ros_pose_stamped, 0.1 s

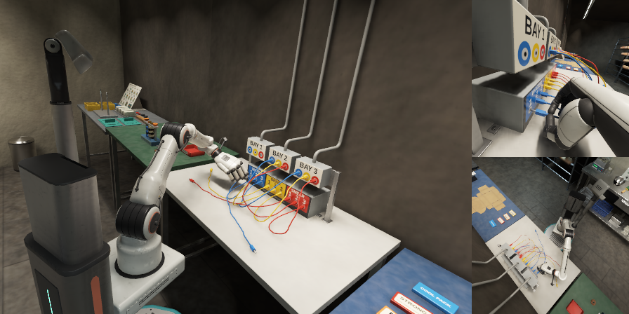R 759 -16 43, 38 -39 -84, -36 -90 25, 0, tips 25 57 155, 26 78 157, 9 61 100, -14 58 89, -31 56 81. Base. Camera -457 -654 686, 81 47 -35, 52 -85 9
pose: {position: {x: 0.7592, y: -0.0162, z: 0.0426}, orientation: {x: 0.948, y: -0.151, z: 0.227, w: 0.168}}
gripper: {position: 0.0000}
thumb: {thumb_x: 0.0247, thumb_y: 0.0572, thumb_z: 0.1548}
index: {index_x: 0.0264, index_y: 0.0779, index_z: 0.1573}
middle: {middle_x: 0.0092, middle_y: 0.0615, middle_z: 0.1004}
ring: {ring_x: -0.0141, ring_y: 0.0576, ring_z: 0.0895}
little: {little_x: -0.0306, little_y: 0.0564, little_z: 0.0809}
base: {forward: 0.0000, left: 0.0000, turn_left: 0.000}

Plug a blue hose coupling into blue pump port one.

pose: {position: {x: 0.7638, y: -0.0174, z: 0.0425}, orientation: {x: 0.947, y: -0.151, z: 0.228, w: 0.167}}
thumb: {thumb_x: 0.0247, thumb_y: 0.0615, thumb_z: 0.1524}
index: {index_x: 0.0272, index_y: 0.0731, index_z: 0.1548}
middle: {middle_x: 0.0091, middle_y: 0.0617, middle_z: 0.1002}
ring: {ring_x: -0.0143, ring_y: 0.0576, ring_z: 0.0892}
little: {little_x: -0.0298, little_y: 0.0565, little_z: 0.0806}
base: {forward: 0.0000, left: -0.0001, turn_left: 0.000}
